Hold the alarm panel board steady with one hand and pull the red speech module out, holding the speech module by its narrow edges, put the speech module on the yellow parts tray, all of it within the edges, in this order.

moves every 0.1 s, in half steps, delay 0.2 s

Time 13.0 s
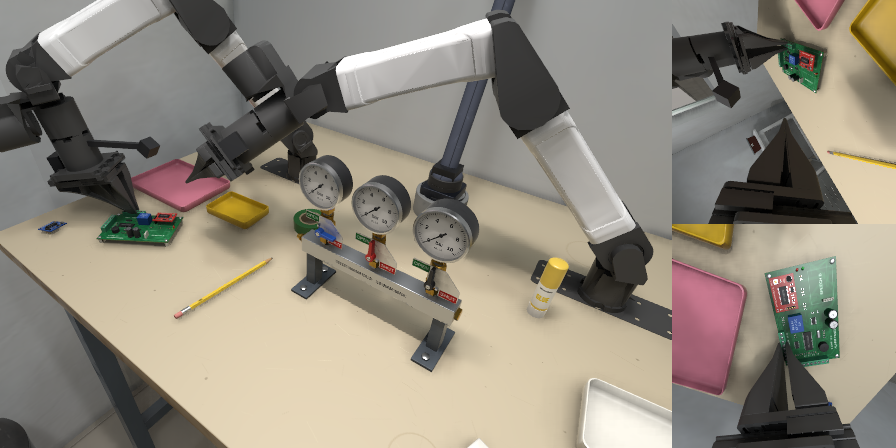C536 R416605400519598504504503400006 L444583387419554477558580483000

R490508495 L471544513515494507500
R494492497500498502500 L475536510513494507500
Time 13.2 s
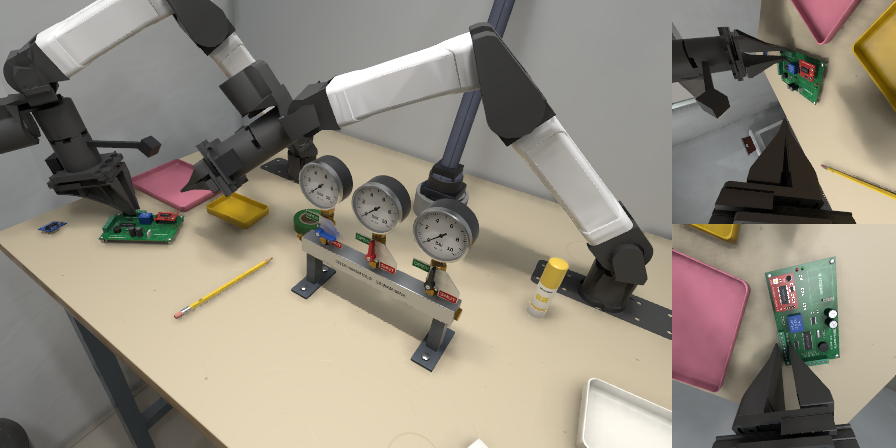C536 R416606400518598504506503400023 L441588389418553477556582489000

R496478500 L481528508512496505500
R508462501500498498500 L488518505
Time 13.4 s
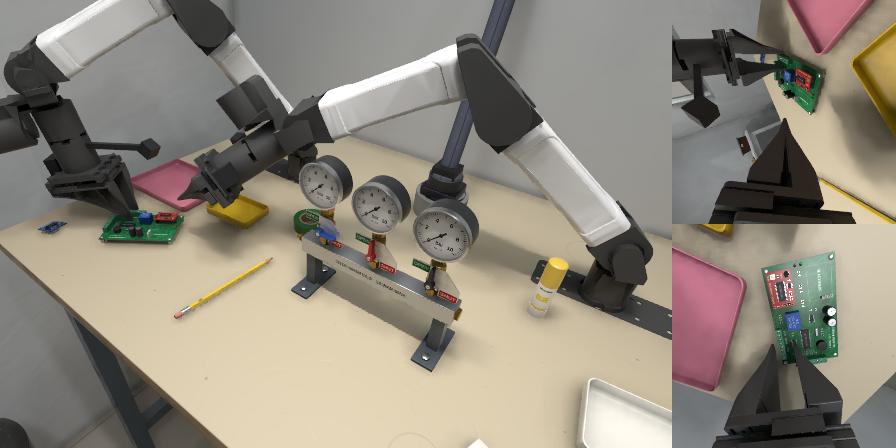C536 R415605399517598504506503400023 L439592390418552478555583493000

R526454502501498494513 L493508505506500503500
R546464504501498488500
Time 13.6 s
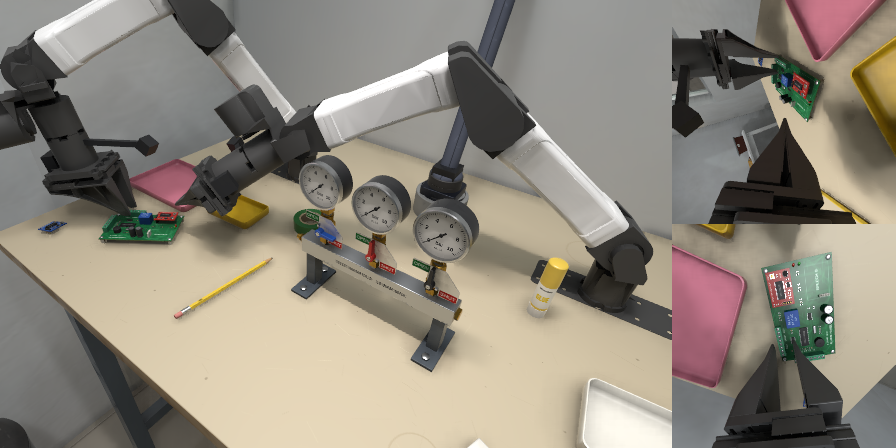C536 R416603399518598504506503400023 L438594390417552478554584496000

R558482503501500486500
R558494503501500484500
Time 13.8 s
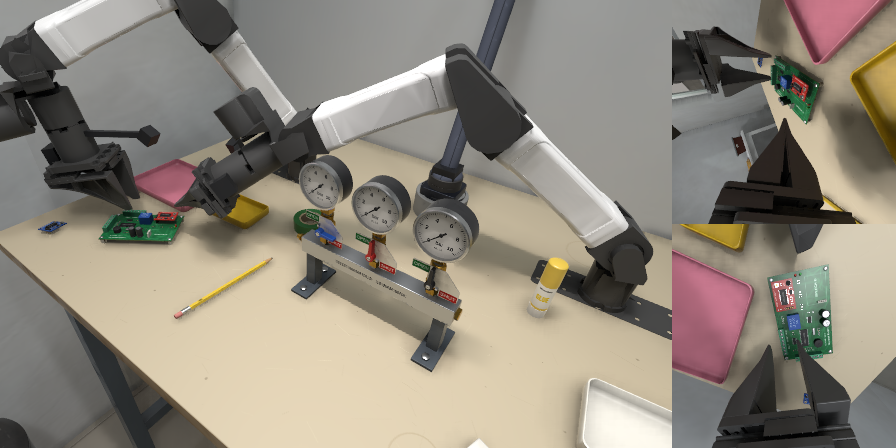C536 R419599400521598504507503400036 L437594390417552479554584497000

R550496503501502486500
R532496501
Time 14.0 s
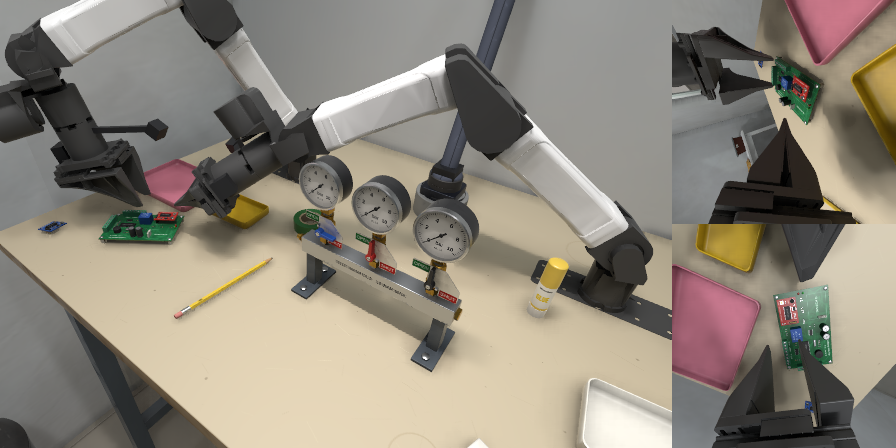C536 R425598400525597505507503400036 L437594390417552479554584497000

hold
R508498501
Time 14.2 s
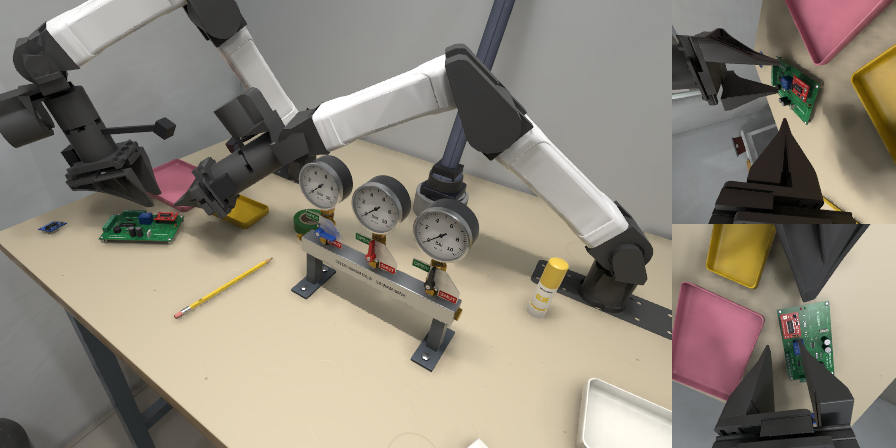C536 R428598400528596505507503400036 L437594390417552479554584497000

hold
R502498498
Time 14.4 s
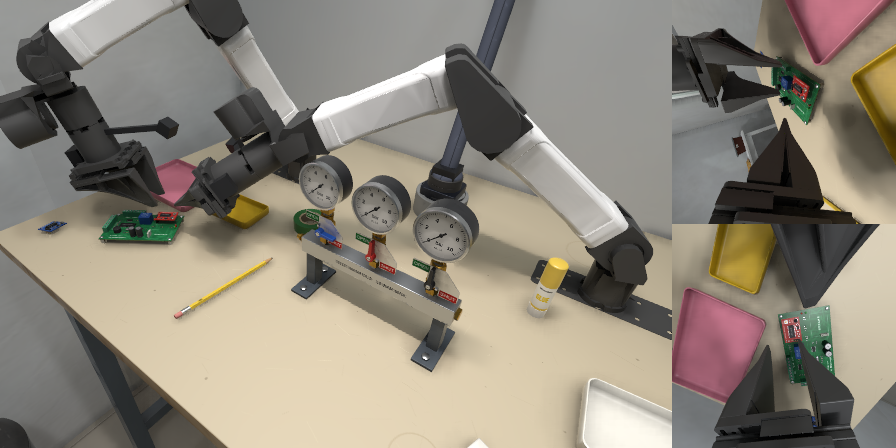C536 R428598400529596505507503400036 L437594390417552479554584497000

hold
L498504500
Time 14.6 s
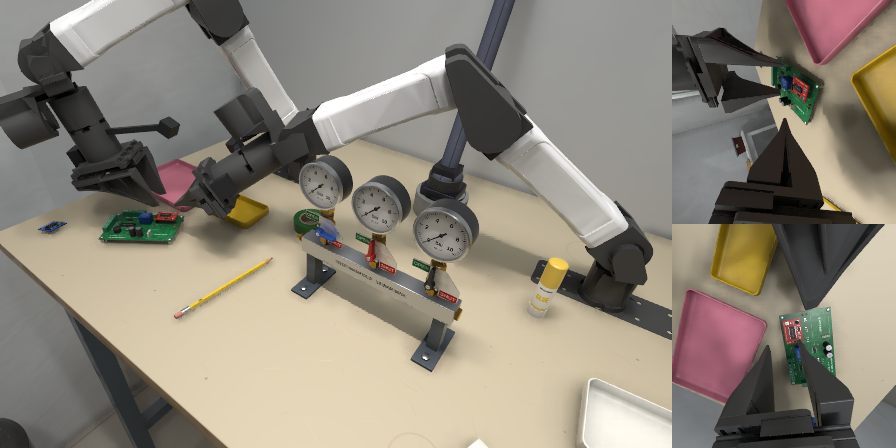C536 R429598400529596505507503400036 L437594390417552479554584497000

L489516491506500501500
L479532484510500501500
L472544477512500501500
L472548477512500501500
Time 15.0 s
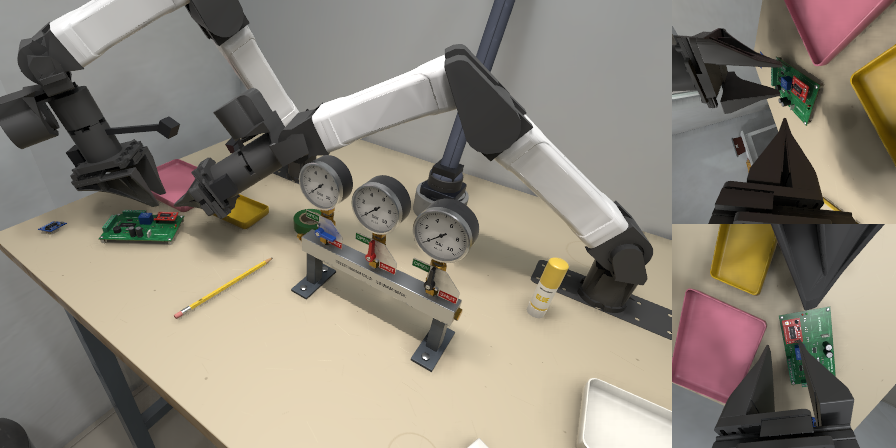C536 R429598400529596505507503400036 L436595389417552480554584498000

L479544484
L489542491
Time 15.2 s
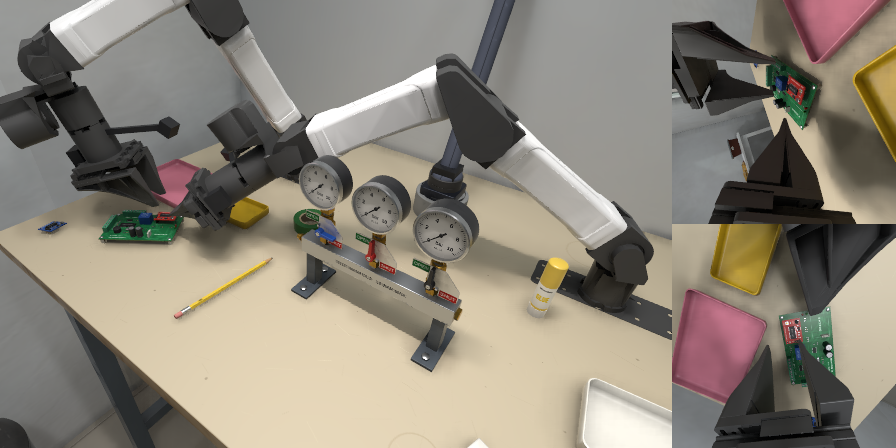C536 R429598400529596505507503400036 L434600387417553481554584501000

L505554488501498492500
L520564484499498484500
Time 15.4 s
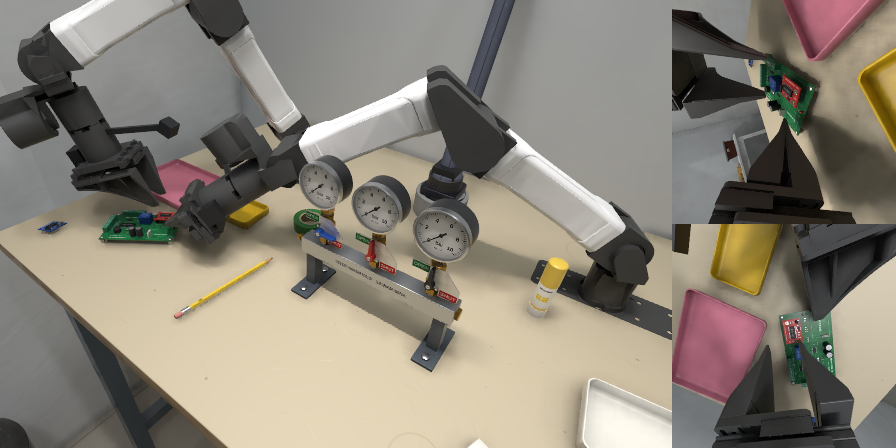C536 R429598400529596505507503400036 L432603387417553483553585502000

L528570482498498480500
L540588482495500471500
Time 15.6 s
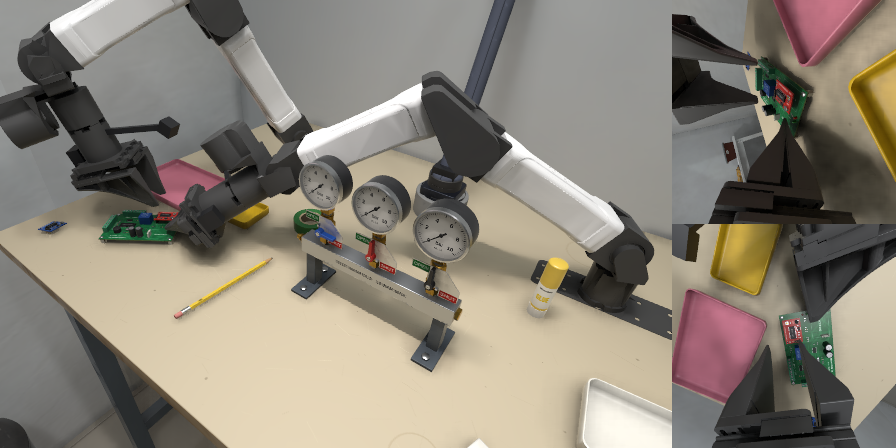C536 R429598400529596505507503400036 L432606387417554483554584502000

L554606479491502463500
L566624478490502453500
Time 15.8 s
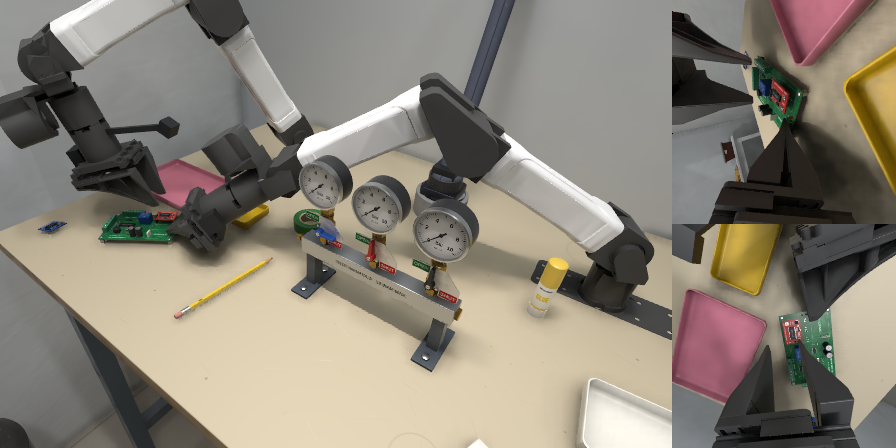C536 R429598400529596505507503400036 L432606387417553483553585503000

L581642475489502445500
L593658474486502438500
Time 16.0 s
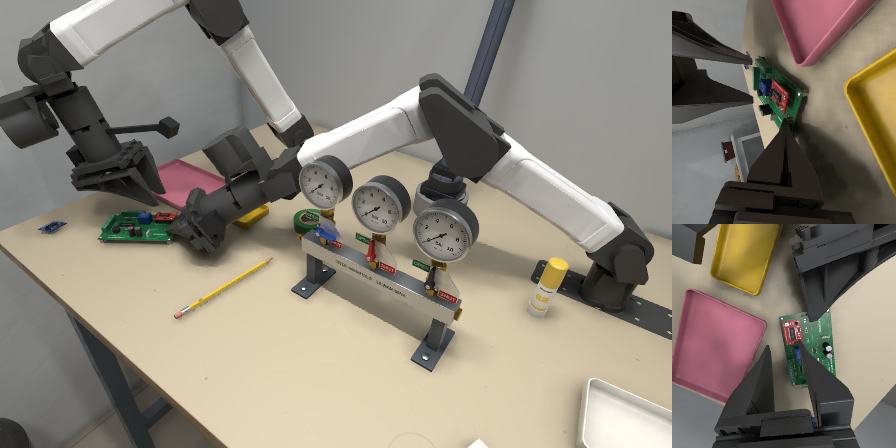C536 R429598400529596505507503400036 L432607387416552484553585503000

L609676472484504430500
L621688469481506424500
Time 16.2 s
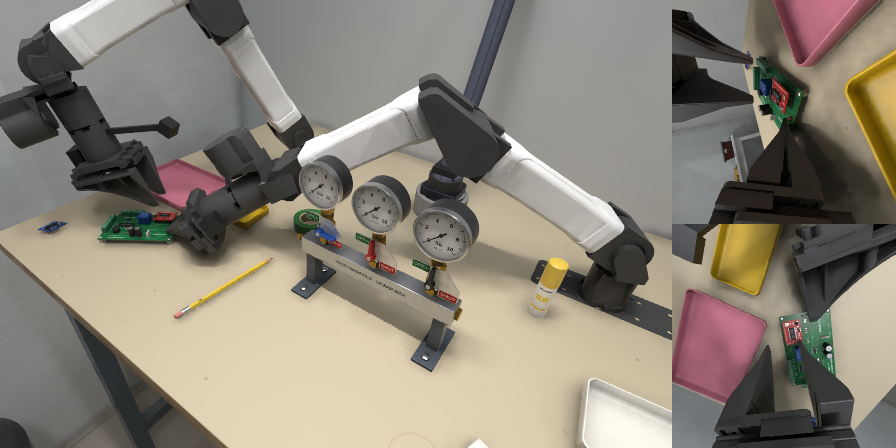C536 R429598400529596505507503400036 L433608387417553484553585504000

L621686469481506422500
hold
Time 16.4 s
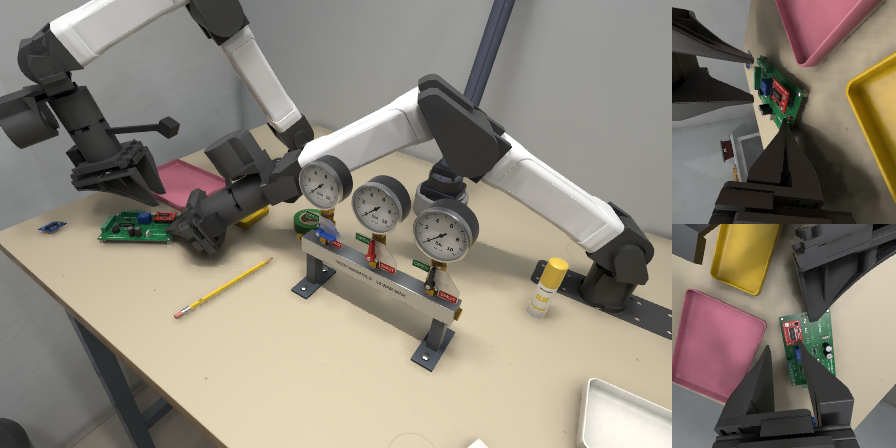C536 R429598400529596505507503400036 L433609387417553484553585505000

hold
R509508489497500508500 L621682469
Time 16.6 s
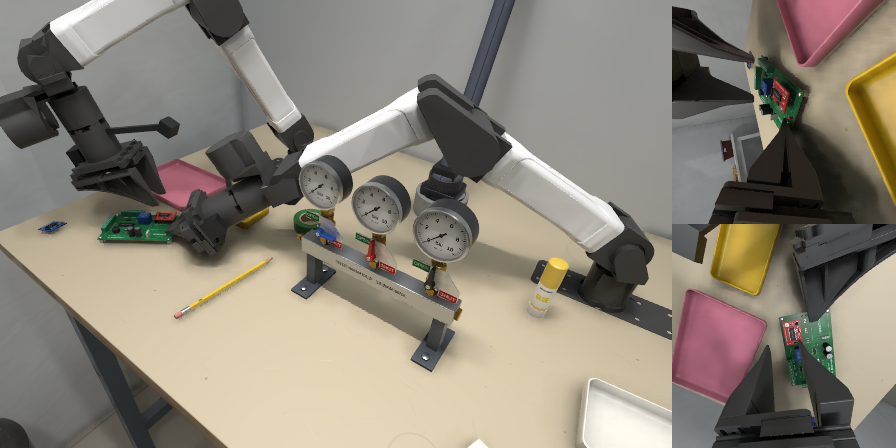C536 R429598400529596505507503400036 L433609387416552484552585505000

R516518483498500518500
R518526484498500520500
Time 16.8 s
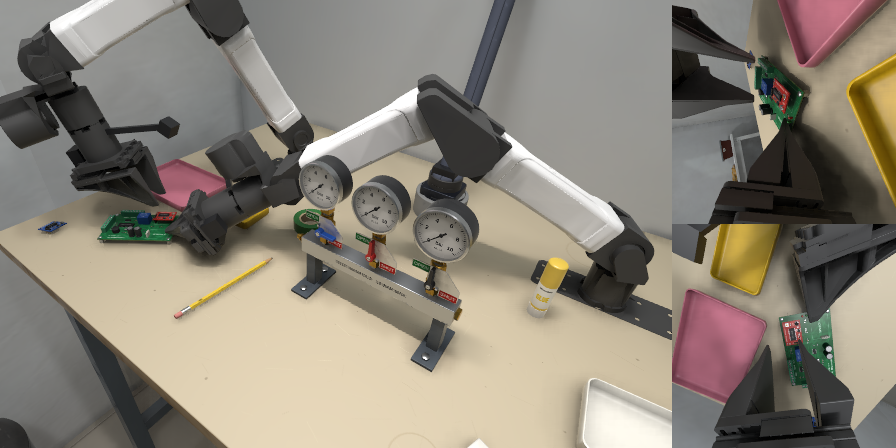C536 R429598400528596505507503400036 L433610387416553484552585506000

R513530487499502516500
R511530491499502510500
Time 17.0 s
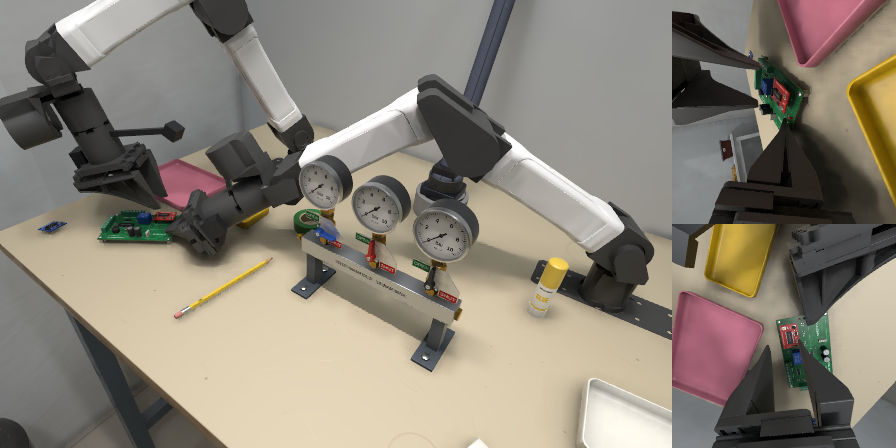C536 R430600399523597505507503400036 L433610387416552484552585506000

R506524497
R504516500
